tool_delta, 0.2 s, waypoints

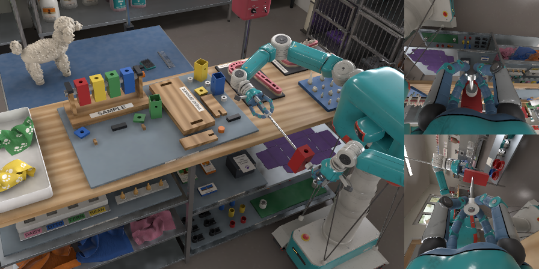R 327 1074 1275, 51 16 -84, 36 85 38, 20, tips 0 -16 123, 16 0 123, 0 17 123, -18 0 123. L 502 1135 985, -18 94 29, -27 24 -93, 16, tips 0 14 121, 14 0 122, 0 -15 122, -15 0 122. Base. Camera 1256, 4 69 73, 100 -6 0

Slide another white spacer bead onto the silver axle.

R500499506500500500486t500516491i477500486m500476486r523500487 L500500499501499500485t499476484i463492470m498539463r541495453 B500500500
